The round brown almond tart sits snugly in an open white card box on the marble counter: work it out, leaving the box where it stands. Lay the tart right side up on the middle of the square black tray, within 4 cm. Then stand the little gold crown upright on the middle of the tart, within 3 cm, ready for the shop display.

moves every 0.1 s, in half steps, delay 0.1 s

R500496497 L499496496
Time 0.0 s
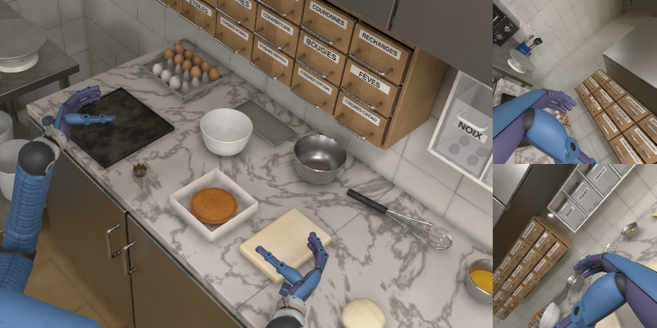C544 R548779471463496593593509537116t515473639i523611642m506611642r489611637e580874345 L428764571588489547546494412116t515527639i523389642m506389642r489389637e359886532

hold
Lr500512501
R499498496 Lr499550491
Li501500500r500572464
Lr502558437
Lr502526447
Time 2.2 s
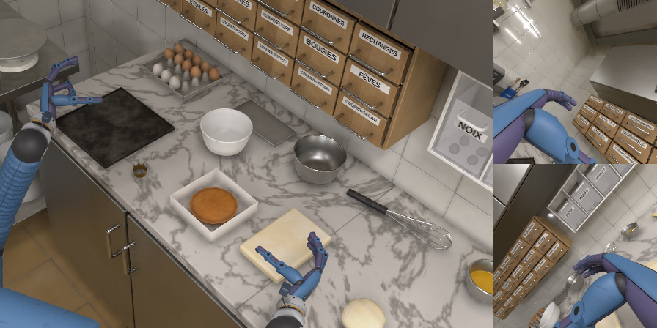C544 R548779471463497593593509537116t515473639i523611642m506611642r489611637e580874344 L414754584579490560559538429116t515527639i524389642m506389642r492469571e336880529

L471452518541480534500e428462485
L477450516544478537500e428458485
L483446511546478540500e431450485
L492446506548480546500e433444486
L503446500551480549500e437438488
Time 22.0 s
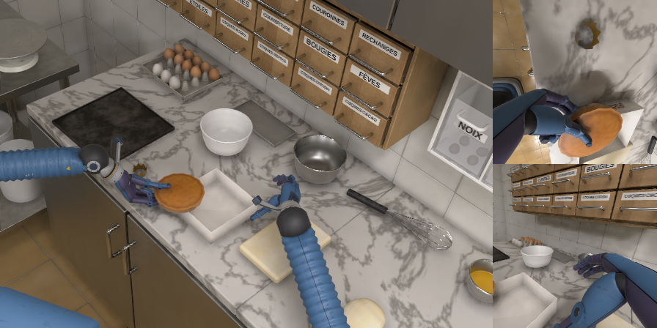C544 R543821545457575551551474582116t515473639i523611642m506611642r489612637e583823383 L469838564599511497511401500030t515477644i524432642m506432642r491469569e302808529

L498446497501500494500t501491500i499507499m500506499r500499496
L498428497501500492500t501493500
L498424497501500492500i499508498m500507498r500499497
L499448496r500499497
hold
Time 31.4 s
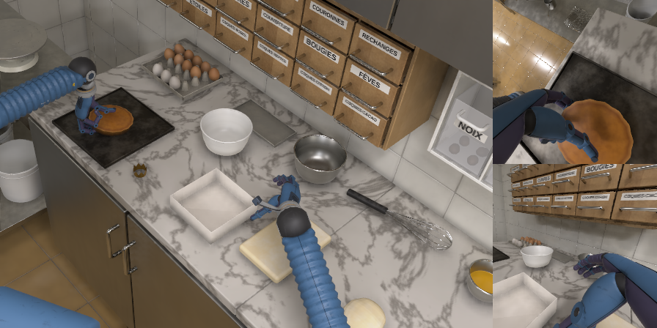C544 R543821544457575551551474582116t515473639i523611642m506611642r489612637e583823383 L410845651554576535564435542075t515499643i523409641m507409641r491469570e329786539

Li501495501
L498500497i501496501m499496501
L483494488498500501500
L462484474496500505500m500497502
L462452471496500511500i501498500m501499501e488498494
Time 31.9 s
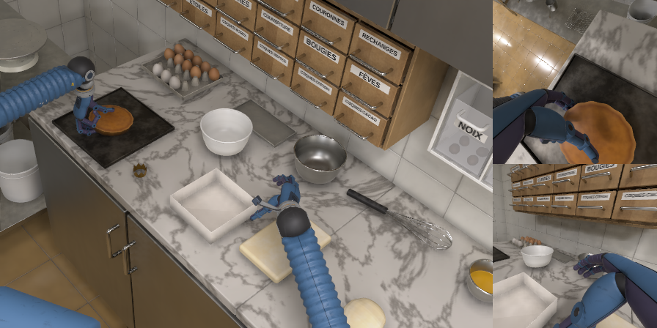C544 R543821545457575551551474582116t515473639i523611642m506611642r489612637e583823383 L407844649553578534565437543079t515500643i524407642m506406642r491469570e328786539

R499494496 L483412475495502514500i500502500m501504500
L514416466501510517500i500506500m500507500
L538448448506520521500i500507500m500507500
R500498497 L548478438510524523500i500506500m500505500
L551494435513526523500i500504500m500504500
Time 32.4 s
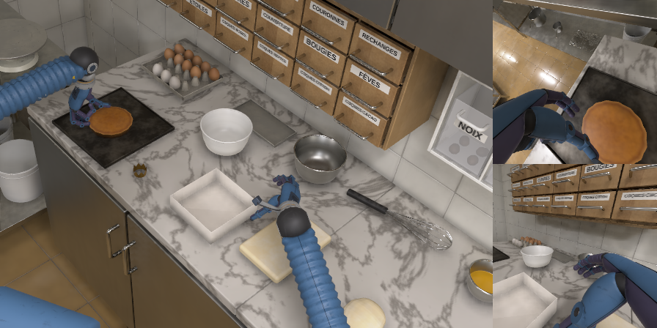C544 R543821545457575551551474582116t515473639i523611642m506611642r489612637e583823383 L408830639544585530577447535073t515500643i524412642m506412642r491469570e326781537

L551502432513528523500i500503500e510486500
L551502432513528523500e515488503
L551502432512526521500e517484502
L551502432512526521500e522480503
L551504432513526523500e525478503
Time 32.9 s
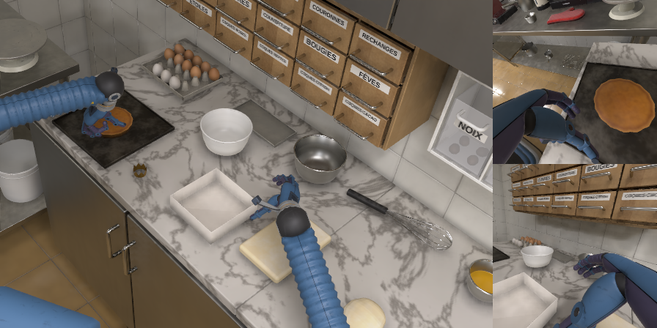C544 R543821545457575551551474582116t515473639i523611642m506611642r489612637e583823383 L421832622533589532593463508070t515500643i524415642m506415642r491469570e326776535

R500496497e496510508 L551504432513526523500
L551502432512526521500
L549504432512528521500
L550502434512528521500
L548504435512526521500
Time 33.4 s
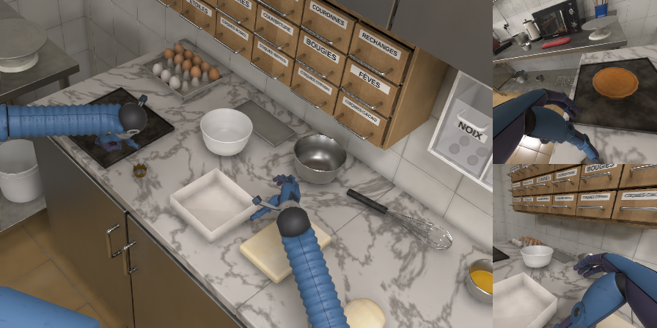C544 R543821545457575551551474582116t515473639i523611642m506611642r489612637e583824383 L434834604522591536597484480070t515500643i524415642m506415642r491469570e332769535

L543502441510522520500e544474504
L533502454508516514500
L519500472503510508500
L507498487
hold
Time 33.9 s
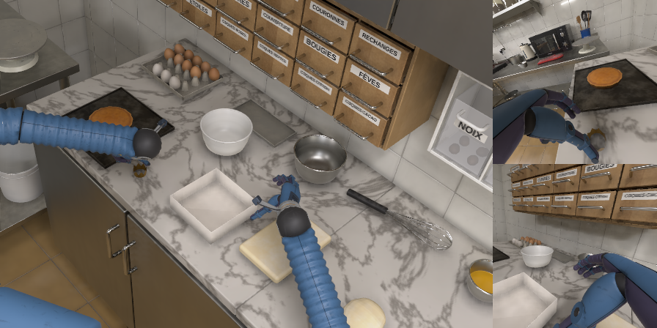C544 R543821545457575551551474582116t515473639i523611642m506611642r489612637e583823384 L443835593515591539594499465070t515500643i524415642m506415642r491469570e340762535

hold
hold
hold
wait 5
L507512509501500502500
L514532522
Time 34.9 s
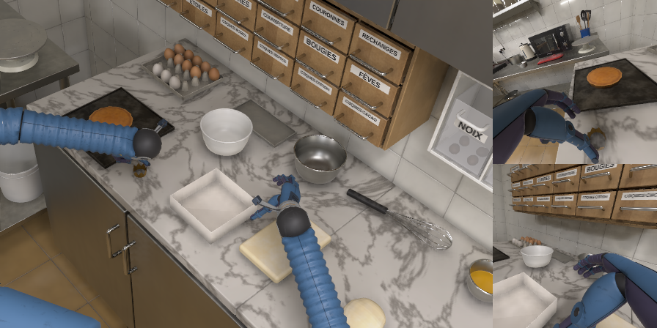C544 R543821545457575551551474582116t515473639i523611642m506611642r489612637e583823383 L443836593516591539594499465070t515500643i524415642m506415642r491469570e341762535

L514548522
L507552512503502500500
R499494496 L502548503e518524517
L500538497
L500520497
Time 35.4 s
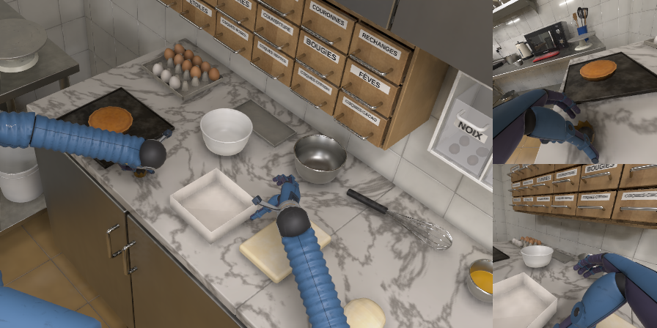C544 R543821545457575551551474582116t515473639i523611642m506611642r489612637e583823384 L445850598515591540593500464070t515500643i524415642m506415642r491469570e346765538

hold
hold
Lt500498500i500502500m500502500
Lt500495501i500505500m500505500
Lt500495501i500505500m500505500
Lt500495501i500505500m500505500
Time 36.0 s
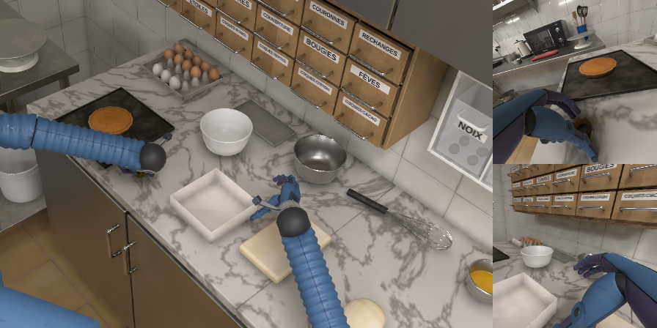C544 R543821545457575551551474582116t515473639i523611642m506611642r489612637e583823383 L446852598515590540593500464065t515498643i524418642m506418642r491469570e347766539

Lt500496500i500505500m500505500
Lt499496500i500505500m500505500
Lt499496500i500505500m500505500
Lt500495500i500505500m500505500
Lt500495500i500505500m500505500
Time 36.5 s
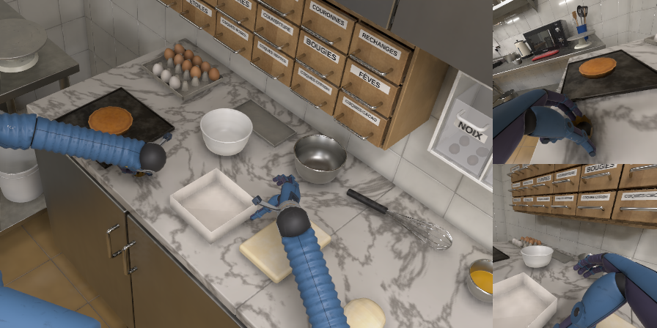C544 R543821545457575551551474582116t515473639i523611642m506611642r489612637e583823383 L446852598515590540593500464049t515490644i524426642m506426642r491469570e347766539

Lt501500500i499500500m500505500
Lt500498500i499502499m500501499
Lt500493501i499504499m500502499r500500498
Lt500488501i500505499m500503498r500500496
Lt500489501
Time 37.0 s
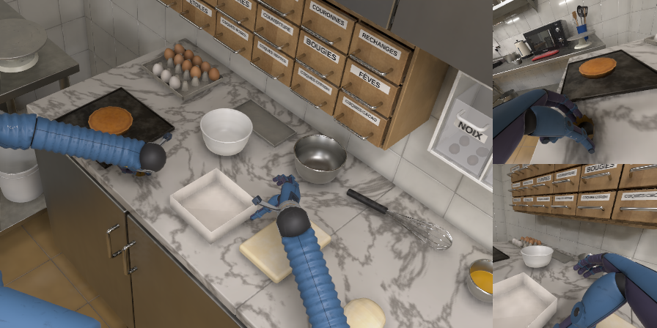C544 R543821545457575551551474582116t515473639i523611642m506611642r489612637e583823383 L446852598515590540593500464043t515487644i523428642m506430642r491469570e347766539

L499492496t500490501i500506499m500505499r500499496
L499470496i499507499r500499496
L499444498m500506499
L500426497r500499497
L500424497m500505498r500499497e501482492
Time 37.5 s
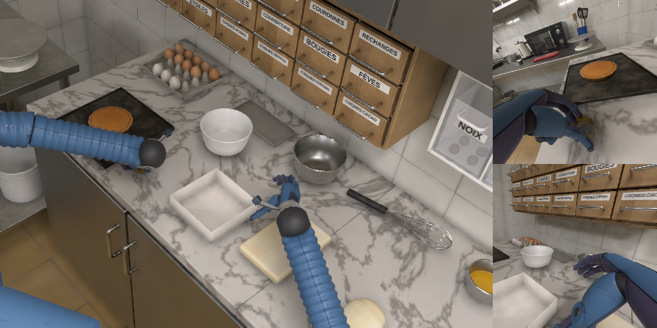C544 R543821545457575551551474582116t515473639i523611642m506611642r489612637e583823383 L445846598515590540593500464040t514485645i524429642m506430642r491468563e346764537

L500450497e503494498
L499482498r500499497
hold
L500496497
Lr500498499
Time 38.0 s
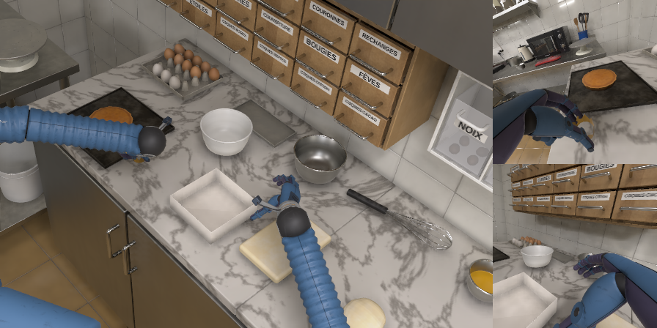C544 R543821545457575551551474582116t515473639i523611642m506611642r489612637e583823383 L445836598515590540593500464040t514485645i524429642m506431642r491466559e344762536

hold
hold
hold
hold
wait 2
L482492526500496500500
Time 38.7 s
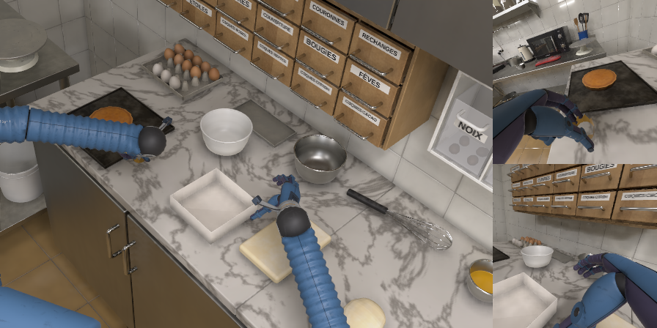C544 R543821545457575551551474582116t515473639i523611642m506611642r489612637e583823383 L446836598515590540593500464040t514485645i524429642m506431642r491464558e345761536

L464488558500492500500
L451484581500488500500e498516507
L449482590500488500500e502516509
L447484592500488500500e506512508
L449482590503488500500e512512509
